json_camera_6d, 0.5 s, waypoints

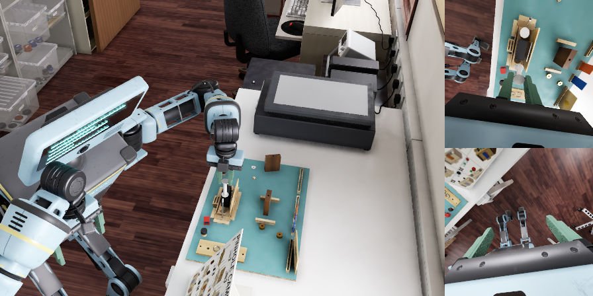R -339 229 1153, -1 76 65, -62 50 -61, 110. L 9 105 1561, -1 76 65, 98 14 -16, 23. Base. Camera 1257, 1 -76 -65
{"right": {"position": [-0.339, 0.229, 1.153], "rotation": [0.787, 0.406, -0.463, -0.616, 0.503, -0.606], "gripper": 0.110}, "left": {"position": [0.009, 0.105, 1.561], "rotation": [0.213, -0.635, 0.742, 0.977, 0.144, -0.157], "gripper": 0.023}, "base": [0.000, 0.000, 0.000]}

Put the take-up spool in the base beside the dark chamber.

{"right": {"position": [-0.338, 0.229, 1.153], "rotation": [0.787, 0.406, -0.464, -0.616, 0.503, -0.606], "gripper": 0.110}, "left": {"position": [0.004, 0.150, 1.600], "rotation": [0.220, -0.629, 0.746, 0.975, 0.152, -0.159], "gripper": 0.017}, "base": [0.000, 0.000, 0.000]}
